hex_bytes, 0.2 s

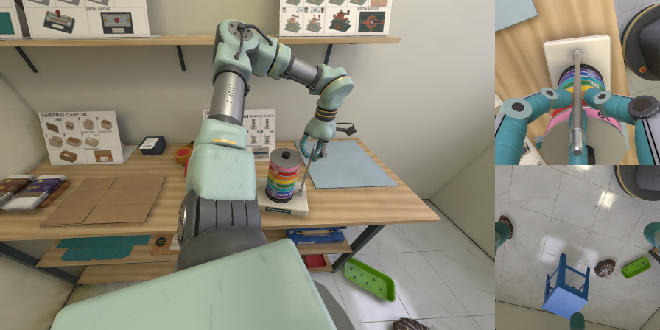R 393 326 -508, 1 100 0, 15 0 99, 140, tips 0 -79 146, 67 39 146, -68 39 147. L 237 372 482, 0 100 0, 25 0 -97, 14, tips 0 16 146, 11 -8 146, -13 -6 145. Base. Head 74 41. Camera 646, 0 66 76, 100 0 0

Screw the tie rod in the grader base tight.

8008008008008008000498008008008008008008008008008027FE8008097F9305E4B80080080081A7FF8147FC7F380D800800800800800
